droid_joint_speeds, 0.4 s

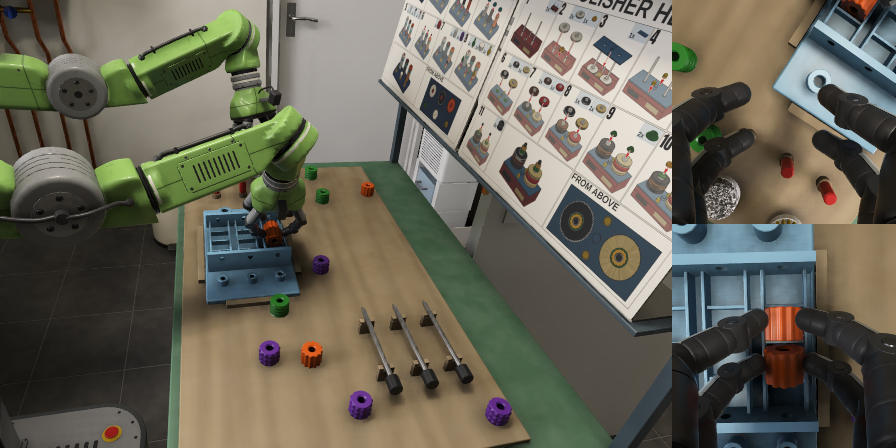R joints -16 1 66 36 64 -116 59, 541 50 73, 0 45 -89, 100 0 0, 17, tips 18 -17 146, 18 16 145, -18 21 146, -18 -21 146. L joints 13 -15 85 43 70 -131 74, 544 211 129, 20 -33 -92, -85 -53 0, 44, tips 18 30 147, 18 -30 147, -18 -30 146, -18 30 147. Torso joints 739. Base. Camera 424 -713 582, 25 80 -54, 97 -24 9

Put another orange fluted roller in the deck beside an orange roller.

[-0.04, 0.03, -0.01, -0.02, -0.08, -0.03, 0.04, 0.86, 0.000, 0.000, 0.000, 0.000, 0.000, 0.000, 0.000, 0.003, 0.001, 0.000, -0.003, 0.001, 0.00, 0.00, 0.00, 0.00, 0.00, 0.00, 0.00, 0.65, 0.000, 0.000, 0.000, 0.000, 0.000, 0.000, 0.000, 0.000, 0.000, 0.000, 0.000, 0.000, 0.000, 0.000, 0.000, 0.000]
